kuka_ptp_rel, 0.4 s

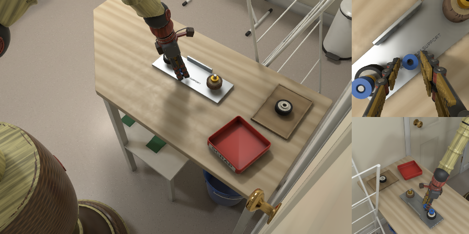R joints -4 59 -2 91 -25 21 -121, 750 14 38, 22 -14 -97, -53 -85 0, 42. Torso joints 263. Camera 184 -571 926, 37 42 -83, 71 -70 -3

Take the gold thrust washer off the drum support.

PTP_REL {A1 0.02, A2 -0.65, A3 -0.09, A4 0.34, A5 0.42, A6 0.36, A7 -0.47}
